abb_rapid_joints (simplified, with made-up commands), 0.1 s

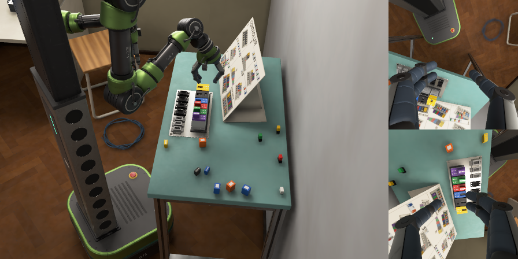R joints -15 -13 126 -32 -89 -130, 404 -191 251, -1 0 -100, -76 65 1, 45, tips 0 -31 145, 12 31 146, -12 31 146. L joints -39 -31 130 -38 -105 -82, 257 154 200, 2 -7 -100, 40 91 -5, 61, tips 0 39 146, 12 -39 147, -12 -39 147. Torso joints 827. Base. Camera -328 -1217 1303, 37 57 -73, 84 -54 1
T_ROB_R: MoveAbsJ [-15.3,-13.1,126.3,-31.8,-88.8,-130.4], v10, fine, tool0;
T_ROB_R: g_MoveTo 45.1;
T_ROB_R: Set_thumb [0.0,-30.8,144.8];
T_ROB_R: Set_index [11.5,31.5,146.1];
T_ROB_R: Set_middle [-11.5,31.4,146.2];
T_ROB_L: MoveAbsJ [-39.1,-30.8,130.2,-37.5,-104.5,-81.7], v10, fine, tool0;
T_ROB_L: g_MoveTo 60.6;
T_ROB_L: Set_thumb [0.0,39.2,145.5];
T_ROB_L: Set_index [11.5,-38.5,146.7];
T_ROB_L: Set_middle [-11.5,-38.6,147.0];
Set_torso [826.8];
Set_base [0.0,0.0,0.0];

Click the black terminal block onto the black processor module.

T_ROB_R: MoveAbsJ [-7.7,-11.9,119.1,-37.4,-92.1,-116.5], v400, fine, tool0;
T_ROB_R: g_MoveTo 46.3;
T_ROB_R: Set_thumb [0.0,-32.8,145.8];
T_ROB_R: Set_index [11.5,32.5,147.1];
T_ROB_R: Set_middle [-11.5,32.4,147.2];
T_ROB_L: g_MoveTo 60.8;
T_ROB_L: Set_thumb [0.0,39.3,145.5];
T_ROB_L: Set_index [11.5,-38.4,146.7];
T_ROB_L: Set_middle [-11.5,-38.7,147.0];
Set_base [0.0,-0.1,0.0];
